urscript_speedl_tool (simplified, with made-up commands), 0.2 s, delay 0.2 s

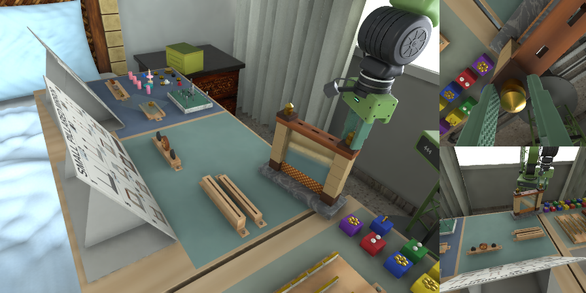R 319 373 541, -1 100 0, -12 -1 99, 32. Base. Camera 585, 3 59 81, 100 -4 0

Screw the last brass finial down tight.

speedl(in_tool([0.000, 0.000, 0.000, 0.00, 0.00, -0.01]), a=5)
rq_move(206)
set_base([0.000, 0.000, 0.00])
